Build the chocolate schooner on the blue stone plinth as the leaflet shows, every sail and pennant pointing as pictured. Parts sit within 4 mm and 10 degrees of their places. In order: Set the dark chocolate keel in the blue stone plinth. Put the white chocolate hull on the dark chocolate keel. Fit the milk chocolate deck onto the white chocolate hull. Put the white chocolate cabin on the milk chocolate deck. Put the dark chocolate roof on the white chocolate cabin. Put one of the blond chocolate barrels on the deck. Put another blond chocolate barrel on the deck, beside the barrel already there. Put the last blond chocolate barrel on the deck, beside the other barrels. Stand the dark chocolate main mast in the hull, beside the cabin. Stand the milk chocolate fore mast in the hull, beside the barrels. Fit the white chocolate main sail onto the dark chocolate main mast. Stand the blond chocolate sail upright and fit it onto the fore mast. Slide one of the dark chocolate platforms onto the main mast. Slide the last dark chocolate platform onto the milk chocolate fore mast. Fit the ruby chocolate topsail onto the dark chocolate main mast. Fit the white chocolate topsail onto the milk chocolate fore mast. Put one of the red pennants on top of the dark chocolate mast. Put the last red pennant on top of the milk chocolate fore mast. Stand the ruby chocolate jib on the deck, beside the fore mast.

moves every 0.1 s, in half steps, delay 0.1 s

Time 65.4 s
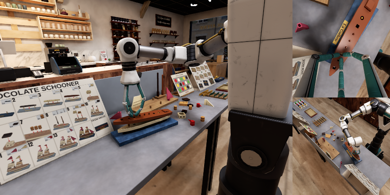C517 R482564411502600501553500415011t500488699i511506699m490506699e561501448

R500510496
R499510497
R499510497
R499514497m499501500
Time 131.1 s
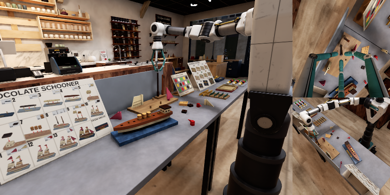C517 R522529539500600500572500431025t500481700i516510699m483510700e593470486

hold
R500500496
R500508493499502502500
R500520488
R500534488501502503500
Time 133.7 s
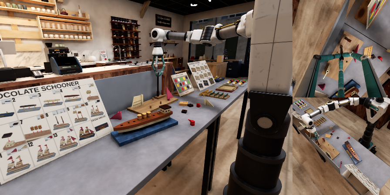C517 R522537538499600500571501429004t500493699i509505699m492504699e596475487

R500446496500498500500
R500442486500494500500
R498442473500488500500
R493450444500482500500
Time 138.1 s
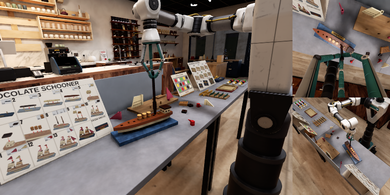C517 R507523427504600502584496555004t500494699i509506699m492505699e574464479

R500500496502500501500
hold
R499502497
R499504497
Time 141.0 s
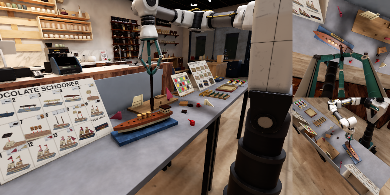C517 R505519429503600502584497554005t500494698i509506699m492505699e575458479

R507518488
R504514493498502503500
hold
R499502497t500504499
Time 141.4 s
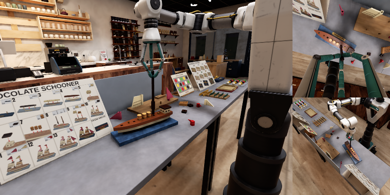C517 R506523427501600500585499553005t500494698i509506699m492505699e577460480

hold
hold
hold
R500498496501500498500
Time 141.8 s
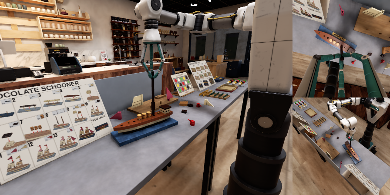C517 R506523427500600500585500553005t500494699i509506699m492505699e577460480

R499500494503500495500
R499500494505498492500
R499502494
R498504496
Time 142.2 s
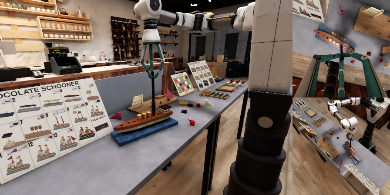C517 R506523427503600502585496553005t500494699i509506699m492505699e574460478

R500506496
R499506497
R499508497
R499498497
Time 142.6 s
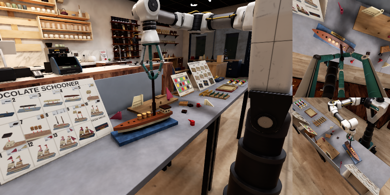C517 R506524427504600502584495553005t500494699i509506699m492505698e574460478

hold
hold
hold
hold
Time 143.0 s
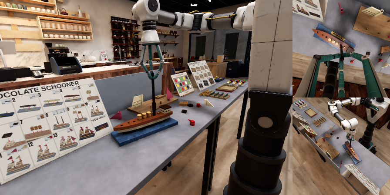C517 R506524427504600502584495553005t500494699i509506699m492505699e574460478

hold
hold
R500494496
R500490496
R500488496
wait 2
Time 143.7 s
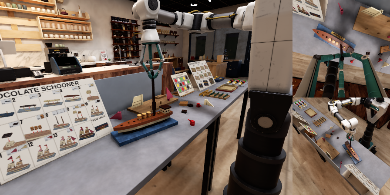C517 R506523427504600502584496553005t500494699i509506699m492505699e574459478

hold
hold
R501500498
R504502498500502500500
R504504498m517496495
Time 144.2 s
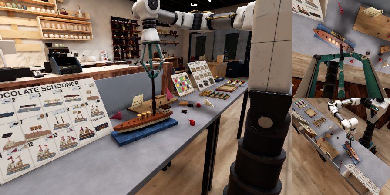C517 R506523427504600502585495553005t500494699i509506699m492505699e574460478

R502506497
R500506496
R499506497m517496494
R499508497
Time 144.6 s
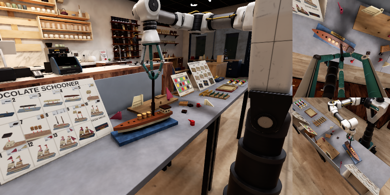C517 R507524427504600502585496553005t500494699i509506699m492505699e574460479

R501512498
R499496497
R499496497
hold
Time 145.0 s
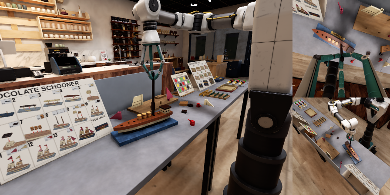C517 R507524427504600502585496553005t500494699i509506699m492505699e574460479

hold
hold
hold
R501494498
R501490498
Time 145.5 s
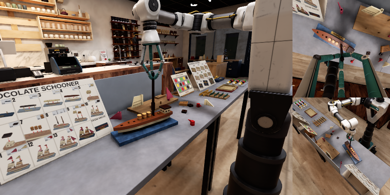C517 R507524427504600502585495553005t500494699i509506699m492505699e574460478

R499488497
hold
Rm517496493
hold
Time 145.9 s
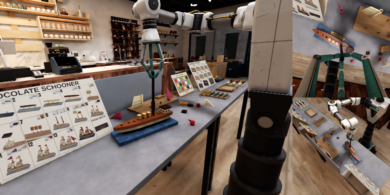C517 R507523427504600502585496553005t500494699i509506699m492505699e574460478

hold
R499500497
R497502498
R496504500
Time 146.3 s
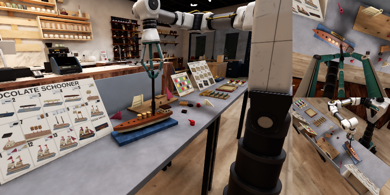C517 R506523427504600502585496553005t500494699i509506699m492505699e574460478

R497504498
R498504496
R499504497
R499506497
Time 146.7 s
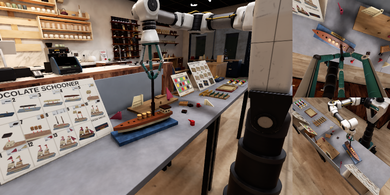C517 R506524427504600502585495553005t500494699i509506699m492505699e574460478

R499510497
R499498497
hold
hold
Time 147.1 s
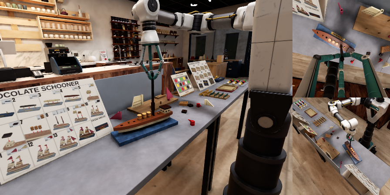C517 R506524427504600502585496553005t500494699i509506699m492505699e574460478

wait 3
R499496497
R500492496
R500490496
hold
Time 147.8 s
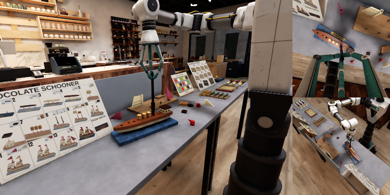C517 R506523427504600502585496553005t500494699i509506699m492505699e574460478

R501494498
hold
R501496498501500498500
hold
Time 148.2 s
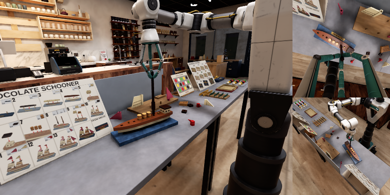C517 R506523427504600502585496553005t500494699i509506699m492505699e574460478

hold
hold
hold
hold
